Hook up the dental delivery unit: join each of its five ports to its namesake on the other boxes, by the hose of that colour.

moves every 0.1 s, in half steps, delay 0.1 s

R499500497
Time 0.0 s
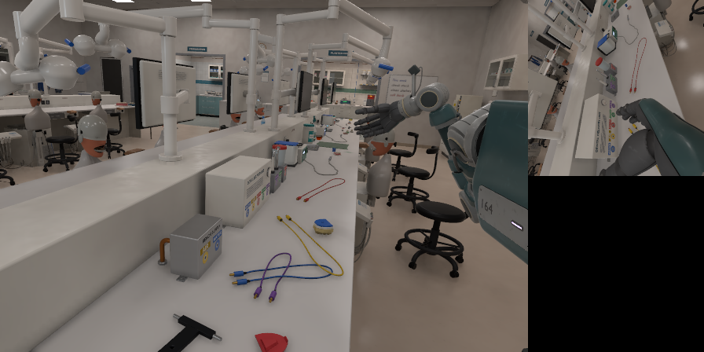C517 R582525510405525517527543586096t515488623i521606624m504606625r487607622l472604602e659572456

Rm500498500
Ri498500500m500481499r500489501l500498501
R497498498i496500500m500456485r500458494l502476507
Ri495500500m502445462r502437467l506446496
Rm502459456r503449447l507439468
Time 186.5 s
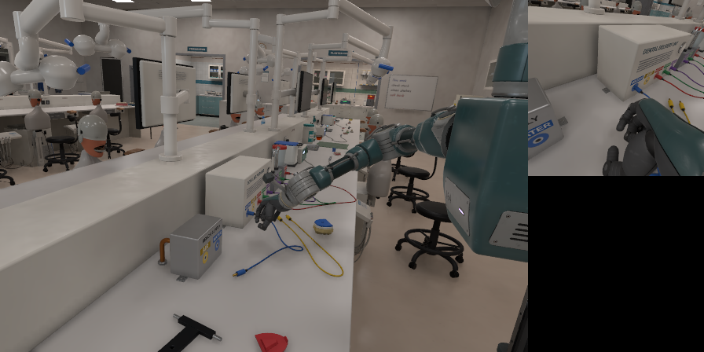C517 R505614481457589486468500595013t517527607i517567608m506543574r490540566l479539560e604541494

R496536400501464496500
R498542404501466496500
R497540413501470498500
R498530433501478498500
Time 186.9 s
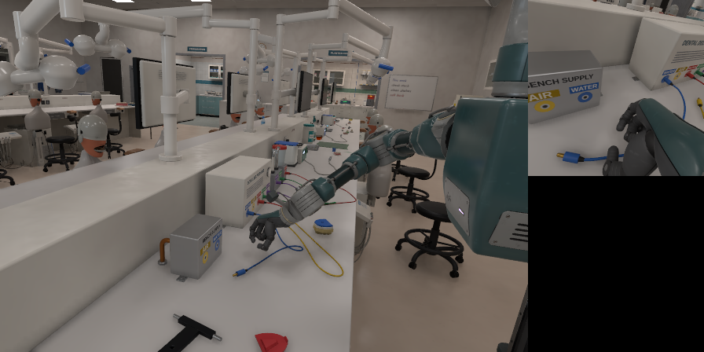C517 R504622461464590477447500584013t517527607i517567608m506543574r490540566l479539560e599546492

R499520456501484498500
R500508478
R503504492
hold
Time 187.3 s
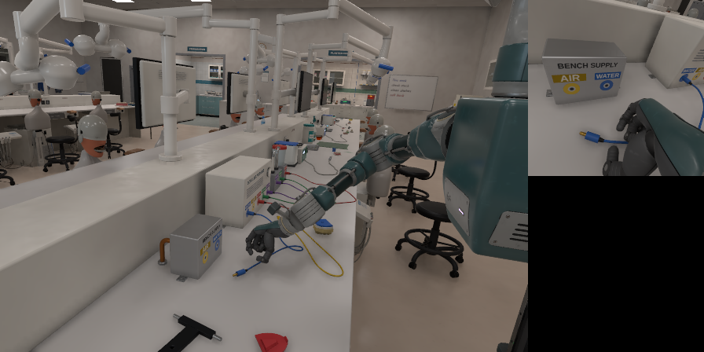C517 R504625455466591475441500580013t517527607i517567608m506543574r490540566l479539560e597549491

hold
R493506495502496497500
R486516495506492495500
R477532491510488490500e464510489
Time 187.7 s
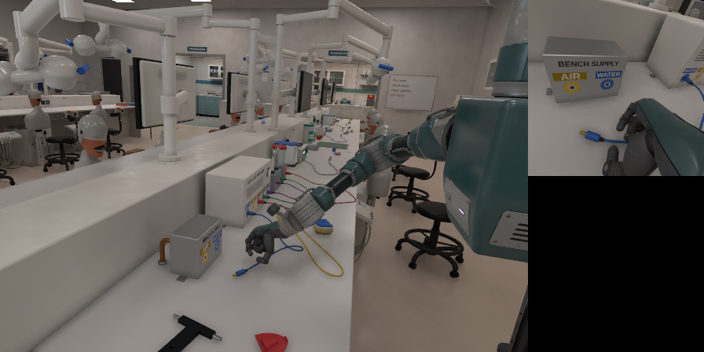C517 R503627455469592476439500579013t517527607i517567608m506543574r490540566l479539560e595549491

R474542492511486488500e454512485
R478542490510488490500
R488536492508494491500
R496522495
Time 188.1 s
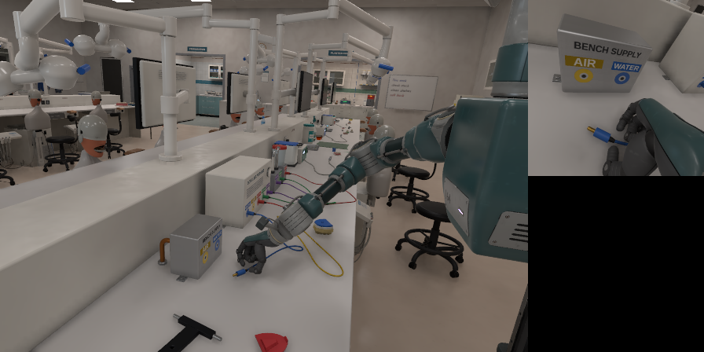C517 R498635454477595480433500574013t517527607i517567608m506543574r490540566l479539560e587552488

R499512497
hold
hold
R501502498t500503500i500497500
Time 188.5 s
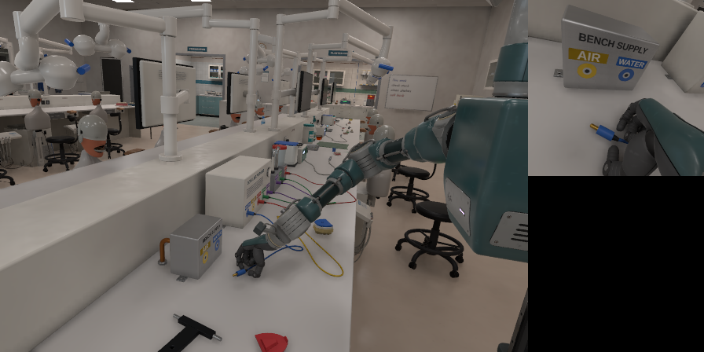C517 R498636454478596480433500574013t517527606i517567608m506543574r490540566l479539560e587553487

R502498497t500505500i500495500
hold
Ri500495500
Ri500495500
Rt500501500
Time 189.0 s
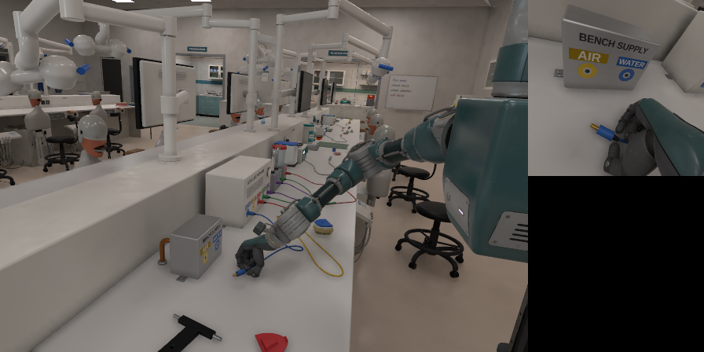C517 R498636454478596480433500574005t517532606i518561608m506543574r490540566l479539560e587553487

Rt500502500i500495500
Rt500503500i500495500
Rt500504500i500495500
Rt500504500i500495500
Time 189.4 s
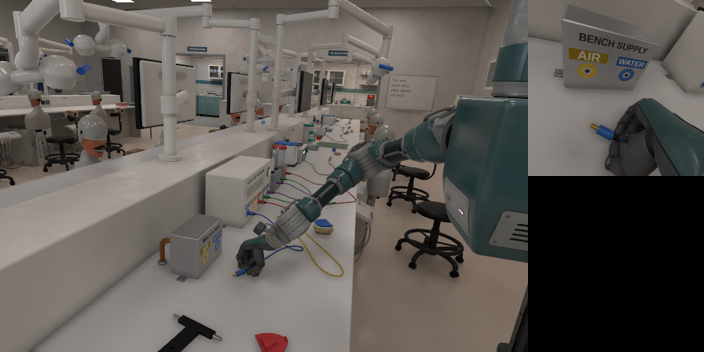C517 R498636454478596480433500574000t517534606i519556608m506543574r490540566l479539560e587553487

Rt500499500i500499500
Rt501501499i501497498m500500499r500500499
R499496497t501505497i501494496m500500497r500500497l500500498
R499486497t501507497i501493496
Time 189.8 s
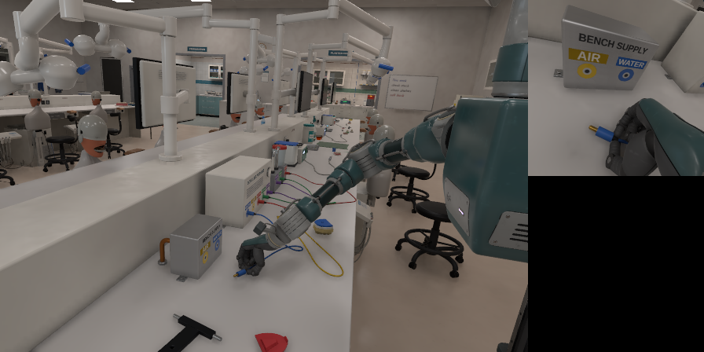C517 R498636454478596480433500574000t518535606i519554608m506543574r490540566l479539559e587553487

R501468498t501504498i501496498m500500497r500500497l501500497
R501454498t500502499i500497499m500500497r500500497
R502454497m500500497l500500498
R502464497t500503499m500500497r500500497l500500498
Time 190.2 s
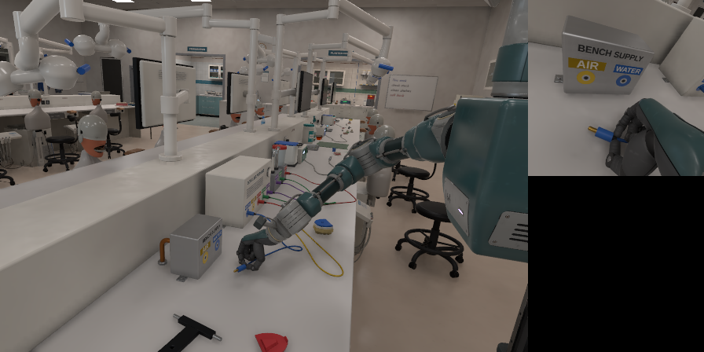C517 R498629454478596480433500574000t518535606i519553608m507543569r490540562l479540556e588550489

R502480497r500501498
hold
hold
hold
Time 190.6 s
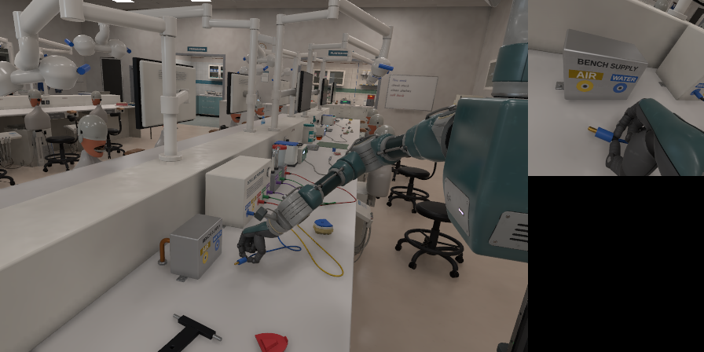C517 R498626454478596480433500574000t517535606i519553608m507543567r490541560l479540555e589549489

R500492500499506502500
R501484503498516503500
R501470506497530505500e496496499
R503462507495542507500e491496499
R502452508495548511500
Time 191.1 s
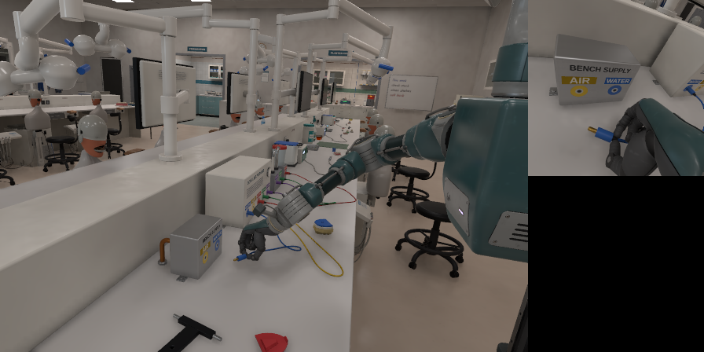C517 R498622455473595482444500583000t517535606i519553608m507543567r490541560l479540555e588548489

R500454510495552511500m500501499l500501499
R499464516496554512500
R498480520496554512500t501504498i501496498r500501499
R499502523499554512500t501505498m500500499e475522483
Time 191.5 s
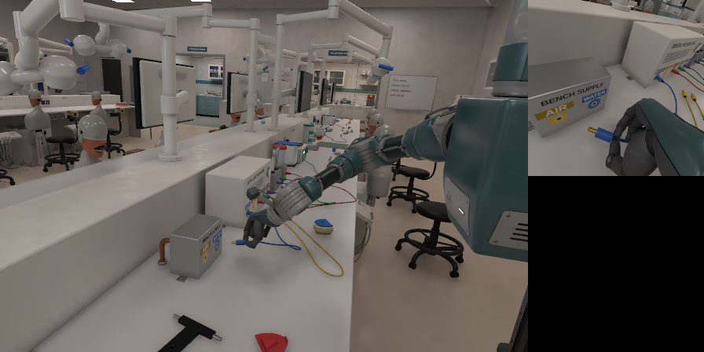C517 R497614459460591491478500598000t517535606i519553608m507544567r490541560l479540554e585551487

R497522522501552513500t500503499e470530477
R495540518502550511500e467538470
R490548515502546511500m500500501e468542466
R482548512502534508500i500497498
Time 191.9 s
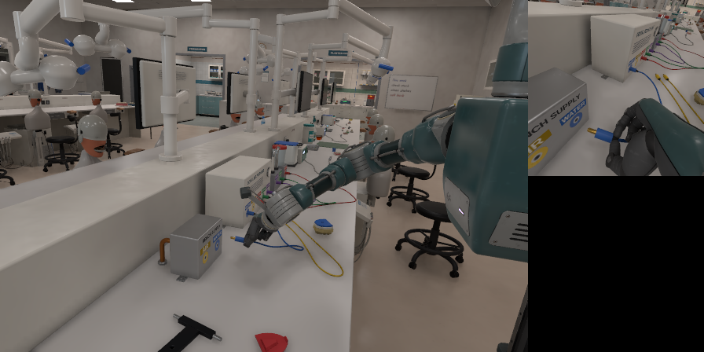C517 R496619464452587507514500599000t517535606i519553608m507544566r490542559l479541554e578558482

R474544509501520506500
R475532507
R482520505t501504498
R492510502
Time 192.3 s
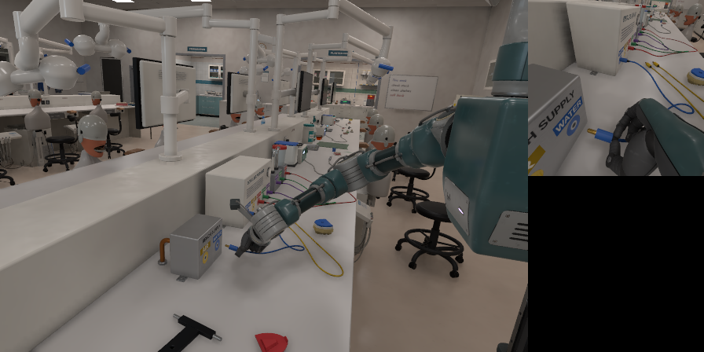C517 R491628466450586513527500596000t517535606i519553608m507544567r490542559l479541554e574563477

hold
Rt500503499
hold
R498498499
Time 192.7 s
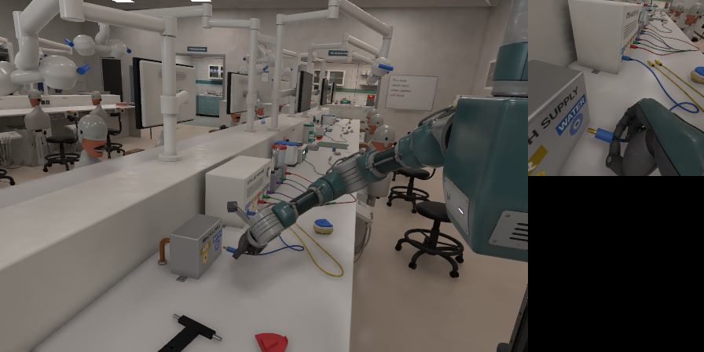C517 R490629467450586513527501596000t517535606i519553608m507544567r490542559l479541554e574563477

R491496503
R482494505
R478494504
R479496502
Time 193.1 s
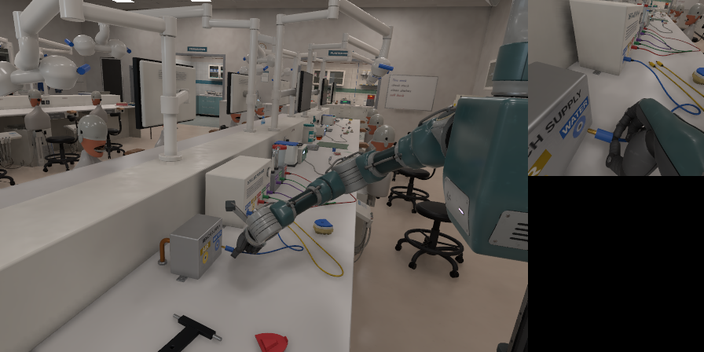C517 R488628468450586513527500596000t517535606i519553608m507544567r490542559l479541554e572563476

R483498503
R487498501502502501500
R492494497
R493486493
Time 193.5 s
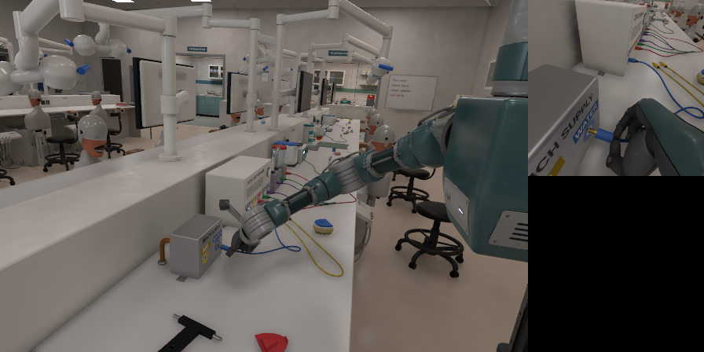C517 R485628469450586514527500596000t516535606i519553608m507544567r490542559l479541554e570563474

R488482492t502504498i501496498m500500499
R482482490t502505498i501495497r499500499l500500499e484488499
R484486491i501494497m500500498r499501498l500501498e487490498
Rt502505499i501492496m500501498
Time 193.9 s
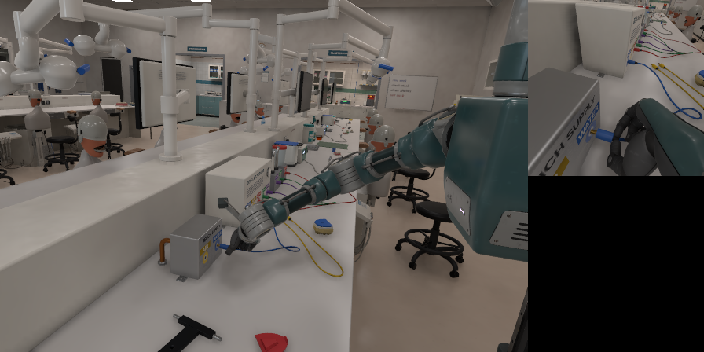C517 R484626468451586514528500596000t516536605i519555609m507544566r490542558l478541553e568562474

Rt502506498m500501498r500501498
Ri502491495m500501498l500500499
R494494498t502505498
R487494498
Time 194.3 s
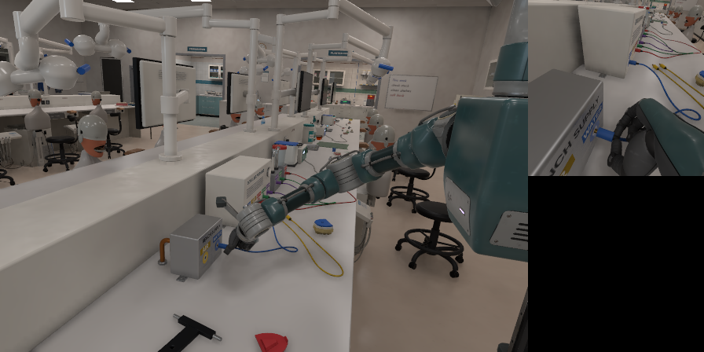C517 R483626467450586514528500596000t516537605i519555609m507545563r490543556l478541551e568562474

R478494500
R470494498
R462492498
R458490498
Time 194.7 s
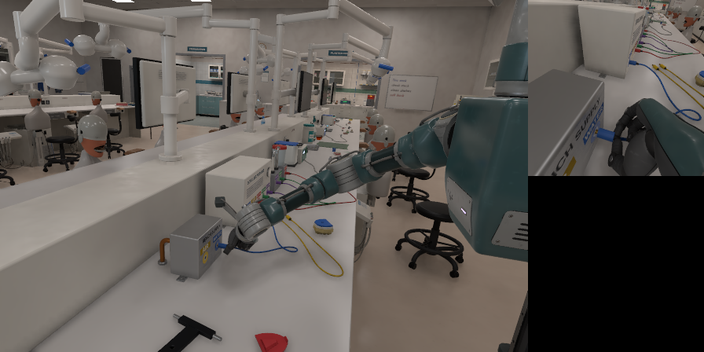C517 R483626468451586515528500596000t515538604i519555609m507545563r490543556l478541551e567562473

R456488497
R462490498
R464492499
R466494501
